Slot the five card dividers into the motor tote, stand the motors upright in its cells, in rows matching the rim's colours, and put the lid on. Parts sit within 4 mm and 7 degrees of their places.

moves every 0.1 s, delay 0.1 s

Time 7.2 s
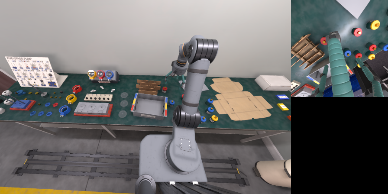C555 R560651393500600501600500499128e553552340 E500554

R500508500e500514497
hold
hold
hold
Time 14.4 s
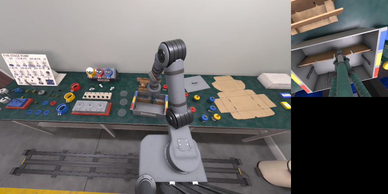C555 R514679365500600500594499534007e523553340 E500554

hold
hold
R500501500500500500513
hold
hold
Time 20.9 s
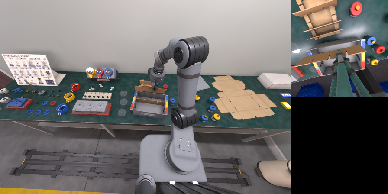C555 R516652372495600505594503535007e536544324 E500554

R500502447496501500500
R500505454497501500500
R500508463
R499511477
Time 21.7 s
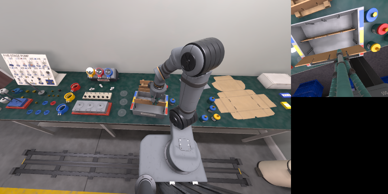C555 R516658349495600501594504534007e537540313 E500554

hold
hold
R499504500500501500500e501502505
R499509500e500503509
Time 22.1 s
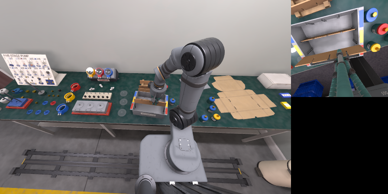C555 R516658349495600501594504533007e537541314 E500554

R500513500500501500500e498504511
R500515500e498505513
R500518500e497507516
R500522500e494509518
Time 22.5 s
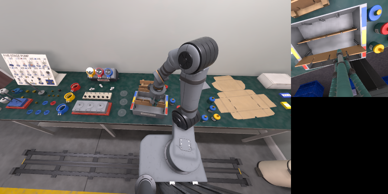C555 R516665349496600501595504532007e536543320 E500554

R500525500e493512519
R500525500e493514519
R500521500e494513515
R501517500e497511510
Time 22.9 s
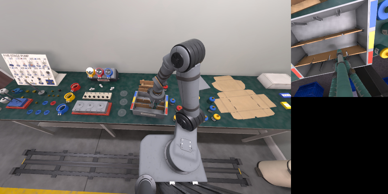C555 R515676349496600501595504532007e532549328 E500554

R501512499e499509506
R500508499e499506504
R500504500
hold
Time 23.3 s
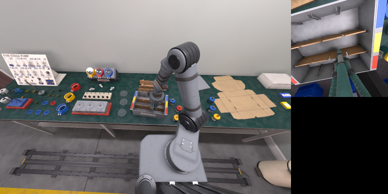C555 R516680349495600501595504532007e532552330 E500554

hold
hold
hold
R500501500500500500512
hold
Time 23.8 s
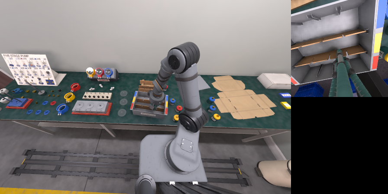C555 R516680349495600501595504532007e532552330 E500554

R500500500
hold
hold
hold
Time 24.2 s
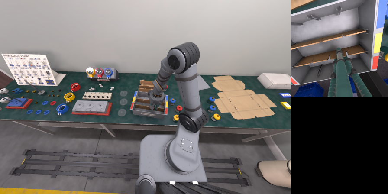C555 R516680349495600501595504532019e532552330 E500554

hold
hold
R500493500
R500484500e511492487
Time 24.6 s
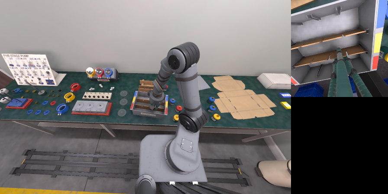C555 R516680349495600501595504532019e532552330 E500554

R500470501e519486477
R500460503500500500510
R496460513
R492468526499499499500
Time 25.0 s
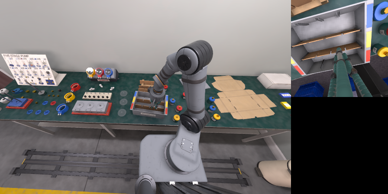C555 R515665350495600502594504532024e540545320 E500554

R489482541499498498500
R487494551499498498500
R486500554500498498500
R486501554500497498500
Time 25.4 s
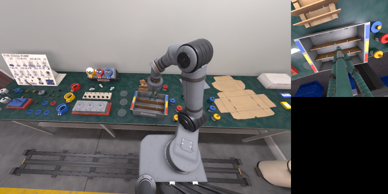C555 R511658368497600500594503535029e535549330 E500554

R486501553501497498500
R487504550501498499500
R489509542501498499500
R492513533
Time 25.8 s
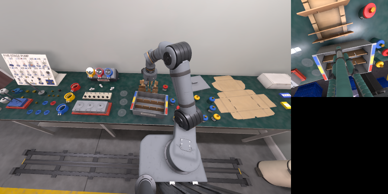C555 R506659390500600499592501538029e527560345 E500554

R495515519
R498515508
R499509503
hold
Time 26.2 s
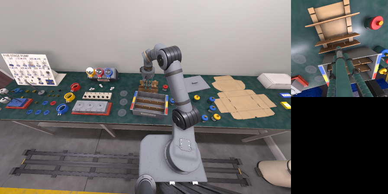C555 R504666397500600499592500539029e525565350 E500554

hold
hold
hold
R501504500
